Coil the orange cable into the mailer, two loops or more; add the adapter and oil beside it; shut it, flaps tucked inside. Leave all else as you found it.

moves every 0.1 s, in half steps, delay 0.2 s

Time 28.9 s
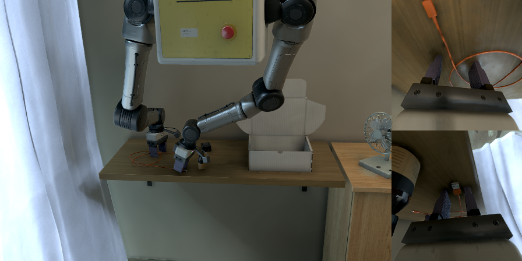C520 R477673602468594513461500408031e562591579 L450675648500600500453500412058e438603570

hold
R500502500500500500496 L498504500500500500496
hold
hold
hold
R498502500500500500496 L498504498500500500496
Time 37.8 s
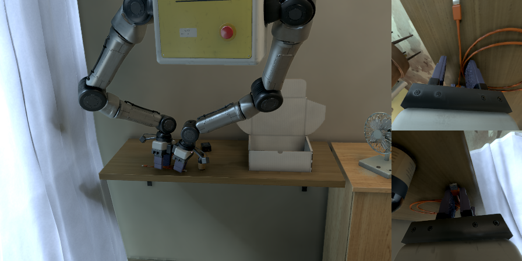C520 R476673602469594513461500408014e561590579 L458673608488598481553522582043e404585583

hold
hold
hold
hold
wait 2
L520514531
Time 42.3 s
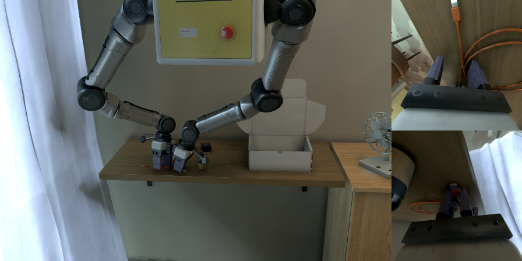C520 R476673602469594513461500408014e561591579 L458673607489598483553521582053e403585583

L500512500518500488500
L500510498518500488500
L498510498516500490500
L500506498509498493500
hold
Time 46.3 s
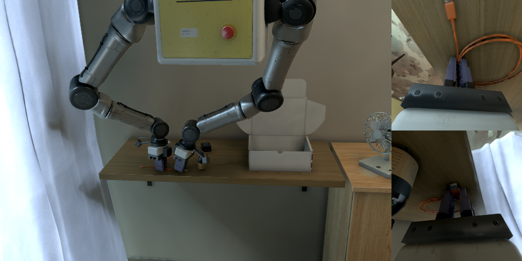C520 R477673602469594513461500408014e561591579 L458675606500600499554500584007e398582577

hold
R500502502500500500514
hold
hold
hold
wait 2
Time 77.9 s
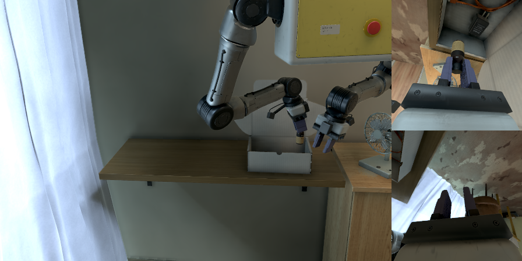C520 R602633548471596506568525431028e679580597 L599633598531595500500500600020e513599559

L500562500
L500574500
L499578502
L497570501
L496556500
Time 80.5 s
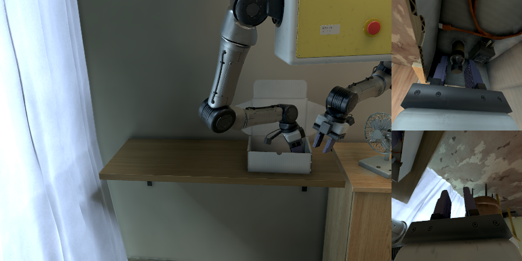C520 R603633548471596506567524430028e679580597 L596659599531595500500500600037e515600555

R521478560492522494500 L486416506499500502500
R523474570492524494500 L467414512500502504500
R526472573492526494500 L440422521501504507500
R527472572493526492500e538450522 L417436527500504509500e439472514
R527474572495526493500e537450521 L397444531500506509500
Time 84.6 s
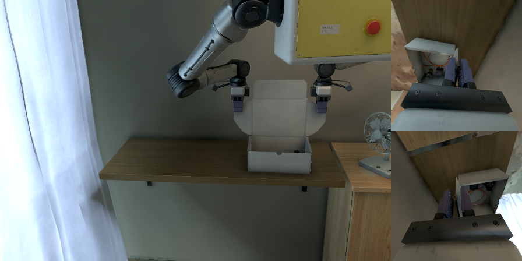C520 R625624625500600500483500401014e700550609 L541624639500600500517500599007e486575579

R500500500500502500500 L500500500500498500500
R499500497500508500500e499498502 L500500496500492500500
R497500492500518500500e500502500 L500500491500482500500
R493500483500534500500 L500500482500466500500
R489500477500550500500 L502500474500450500500
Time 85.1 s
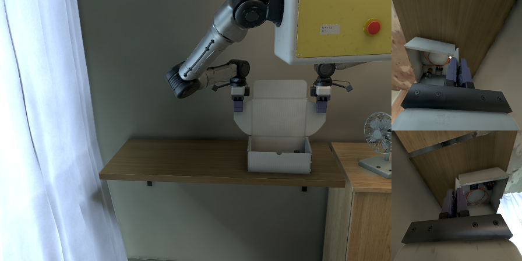C520 R625624624500600500477500403007e700550610 L541624638500600500511500599007e486576578

R484500470500562500497 L504500466500436500497
R480500470500572500500 L510500462500428500500e513532462
R472500470500576500500 L516500463500424500500
R469500473500578500500 L522502466500422500507
R466500478500578500505e476536490 L524500470501422498500
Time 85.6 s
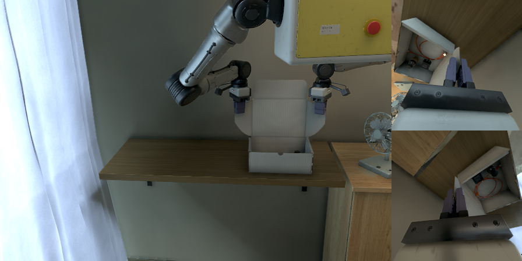C520 R621624617500600500430500429003e699557606 L542624630499600500457500590008e488582570

R466500483500578500500e476536490 L525500472501422498500
R464500486500578500500e471536490 L530500477500422500500
R462502490500578500500 L534502481500422500500
R461500498500576500500 L538500483500424500500
R463500502500572500500 L538500488501428498500
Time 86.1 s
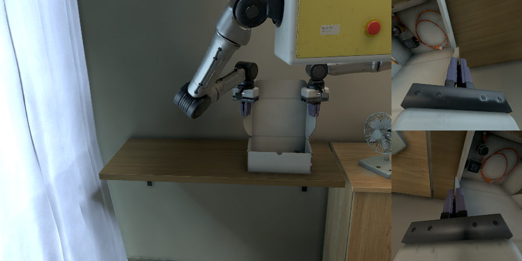C520 R613624613500600500401500483005e694565604 L548624624499600500413500549006e494589564

R466500505500566500500 L535500493501434498500
R470500507502558501500 L530500497500440500500
R479500507502546501500e478516495 L524500501500454500500
R487500504500530500500 L517500502500470500500
R497500501500504500500 L504498500500496500500
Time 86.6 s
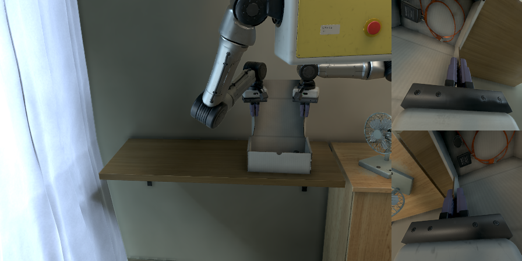C520 R604624614500600500410500543006e685574600 L557624622500600500401500489005e510598558

R508498497500482500500 L491498500500518500500
R521494495500458500500 L478494500500542500500
R528490494500440500518 L470490503500560500519
R534480495500430500500 L465480507500570500500
R535472497499428502500 L465470512500572500500e424448540
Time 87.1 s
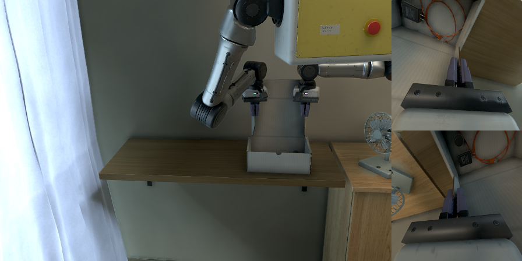C520 R607623614500600500404500530006e686573601 L555623622500600500400500503005e508597559

R533462501500434500500 L470462512500568500500e422438548
R528458503500444500500 L471458512498556499500e429436547
R521462502498458499500 L480464508498540499500e452452537
R514472503498472499500 L488472505500526500500e469462527
R506484501 L496484503500514500500e484478514
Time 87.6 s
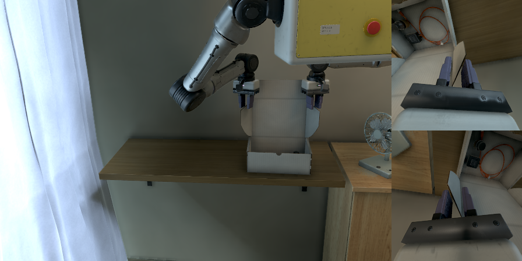C520 R615614613500600500404500471024e696561605 L547614625500600500419500559024e488582570

R503494499500496500500
hold
hold
hold
hold
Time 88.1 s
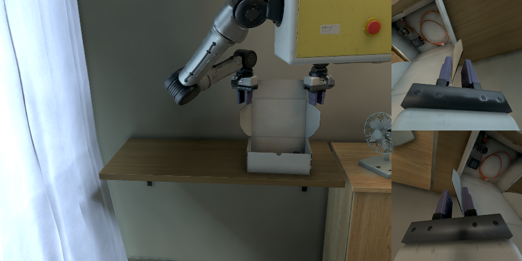C520 R616612613500600500406500465024e697559606 L546612625500600500423500564024e486579572

hold
R504500502502492501536 L496500504501508498536
R511498505504480504500 L491498509503520495500
R521498511507464508500 L482498518503536490500
R530498515508450511500e545468491 L477498524505550487500
R538496519511436514500e556460486 L470496532506564483500
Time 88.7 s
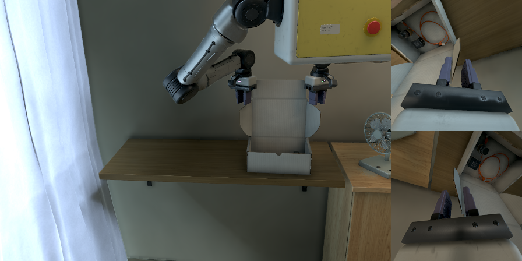C520 R617612614498600502410499456032e698558606 L545612626502600501429501571024e485578572

R541494521514428516500e564456479 L467494535507574481500
R546496521514424516500 L466496537508578479500
R543500517513426518500 L468500533508576479500
R534514517514436521500 L475512528507564477500
R520530514513450522500 L487528522505552473500
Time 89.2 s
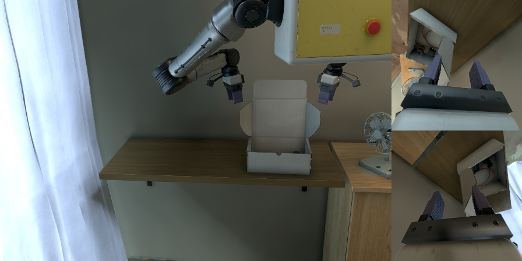C520 R627611619482598507450497413060e712549601 L537611635519598500482503598060e476570572

R499546511512466524500 L503544513503536472500
R480552508509480527500 L519552503500520473500
R464546500507492526500 L535548488497508474500
R451534495505498525500 L545536478496502473500
R441522493504500527500 L552522472496500473500
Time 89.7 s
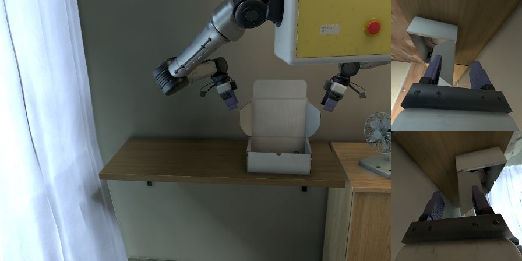C520 R628620622459591507482500402060e720548594 L537620638540591493517500599060e476570572

R437514491505500530500 L554514469496500473500
R439508492505500530500 L555508472495500470500
R445506494505502530492e482530495 L553508475495500470492
R454506502506502528500 L546508485496500473500
R462506505505500525478 L538506492496500476478
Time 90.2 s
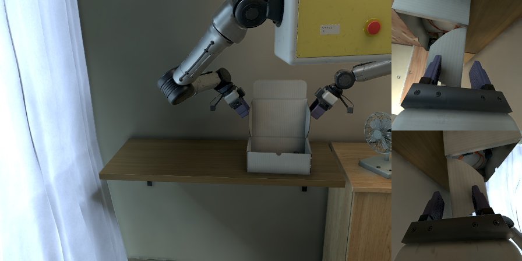C520 R613625620439578511483500401060e715558592 L550625631561578489518500598060e480578567

R473504509503500517500 L530504499496500480500
R481502511501500512460 L521504502497500487460
R488502514501500507460 L517502506499500493460
R495502515501500503490 L512502511499500497466
R496502516502500501490 L509502513
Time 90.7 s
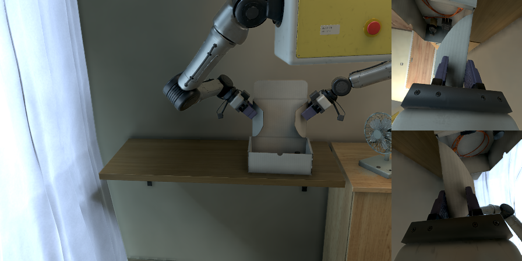C520 R606626622426566513483500402028e711562594 L558626631574566487518500598026e486583565

R499500515500502500490 L507502513
R501500512500502500495 L504502509
R501500507500500500489 L504502506
hold
R499502502 L501502503
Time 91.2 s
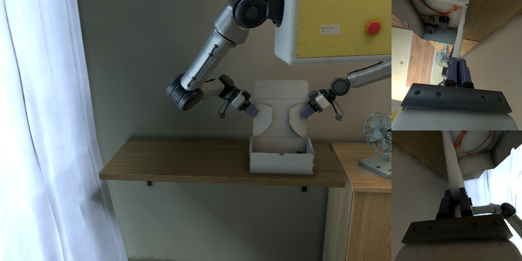C520 R606626625426566514482500402010e710561595 L559626633574566486518500598005e488583568

R499502502500502500500
hold
hold
L501502498500498500519
L499502497
L498502495
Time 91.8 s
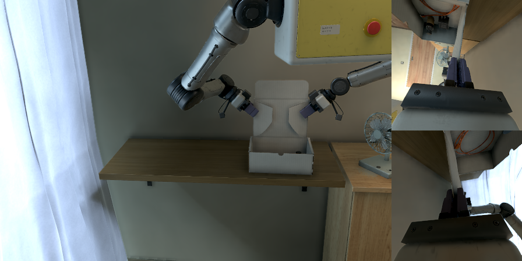C520 R606626625426566513483500401007e710560596 L560626634574566486519500598005e488583568

L497502492501498503533
L496500491
L490498488501500507531
L480496490503500513500
L469492495504500520517
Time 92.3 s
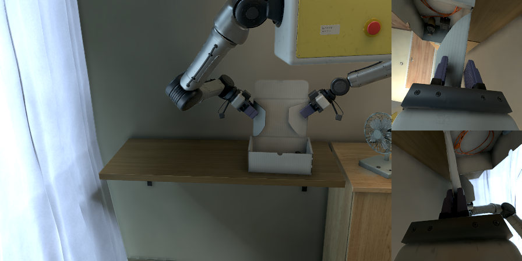C520 R606626625426565513483500402007e710560596 L559626632573567487518500598041e487583567

L452488503504500527500
L440478512505500534500
L437462522504500540500
L447446529503502542500
L469426536502502537500
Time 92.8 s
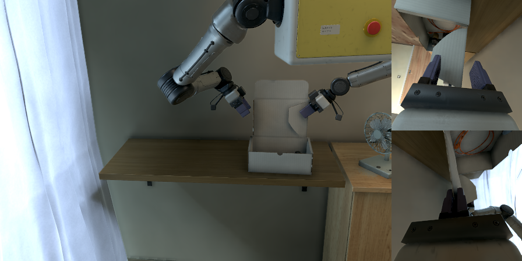C520 R606626625426565513483500402007e710560596 L548623632556582490518500598062e480578567

L492412538497502532500
L520408535493502528500
L546414530492504525460
L571432518492504525460
L589448509492504525460e570476583
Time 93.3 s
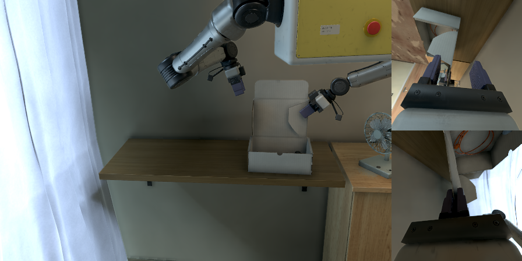C520 R606626625425565513483500402007e710560596 L545602641530595487518508598062e480567581

L606466499493504523460e576466585
L612474496493502523460e574444589
L629488484491502518461e589448585
R499502497500500500500 L499502497500500500500e500500500
R488502496498500499500 L479512492500500496510e483518480
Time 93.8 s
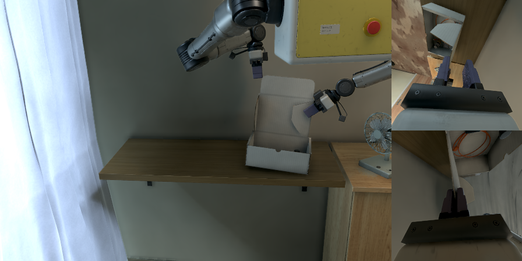C520 R611625625422561516480501402007e713559594 L565589645505598481518517597025e496557603

L471516495502498496500e481518479
R490502497 L482512500e485510486
hold
hold
hold
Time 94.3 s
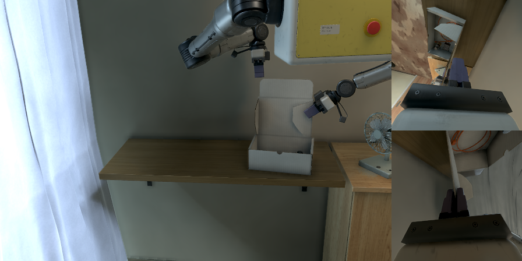C520 R610626625422561516480501402007e714559593 L564589645505598481519517597000e497555605

hold
hold
L510498503500500500470
L522496505e512486515
L543496504499502502500e527476527
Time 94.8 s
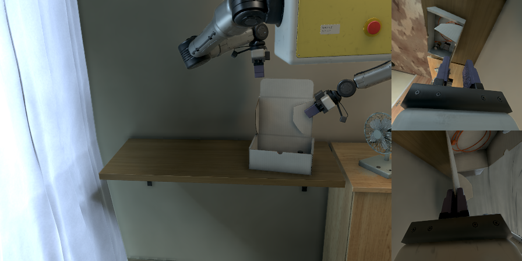C520 R610626625422561516480501402007e714559593 L564589645505598481518517597030e497555605

L558496500498502504500e544478533
L580496493496504507500e561474540
L592498486496506507500e576480540
L590504481496506509500e579484535
L581512473496506507500e569484528
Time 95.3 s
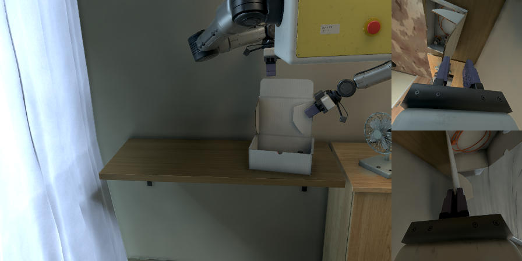C520 R610626625422561516480501402007e714559593 L581588644501598479520520596030e510549614

L558514469497504505500e547488517
L534516463498502504500
L512518454
L496518446
L488516445
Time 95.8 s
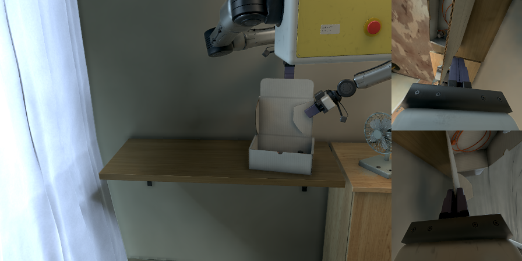C520 R610626625422561516480501402007e714559593 L594591637495597477522523595000e520548617

L486518444
L487526446
L488536449
L489546454497500501500
L492554462
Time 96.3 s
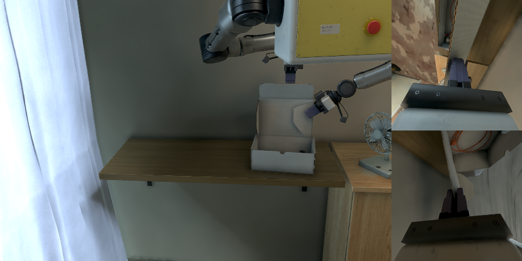C520 R610626625423562516481502402007e714559593 L591596623495597477522523595000e515553614

L495558475
L496558485
L497552492
L499544497
L500532500
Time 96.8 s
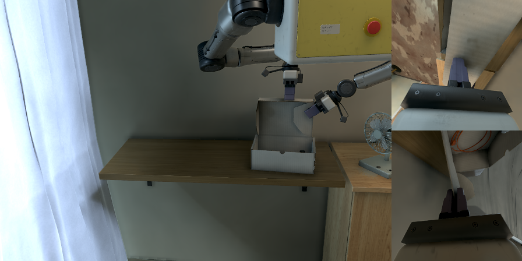C520 R610626625423562516480501402007e714559593 L590609616495597476522524594000e513560609

L501520503
L499512502
L500506500
L499500497
L499492497
